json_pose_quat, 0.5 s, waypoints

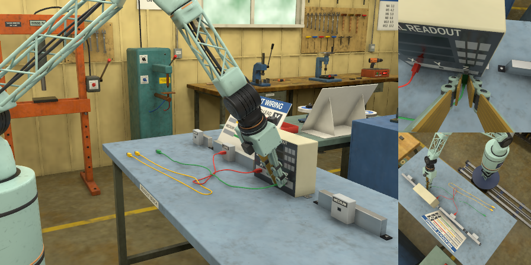R -69 -931 63, 23 -48 -85, -96 -28 -10, 15. Base. Camera -1244 -380 537, 95 -22 -24, -23 -97 -1
{"arm": {"position": [-0.069, -0.931, 0.063], "rotation": [0.123, 0.759, -0.589, 0.247], "gripper": 0.015}, "base": [0.000, 0.000, 0.000]}

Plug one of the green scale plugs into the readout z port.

{"arm": {"position": [-0.066, -0.943, 0.063], "rotation": [0.125, 0.759, -0.589, 0.248], "gripper": 0.000}}
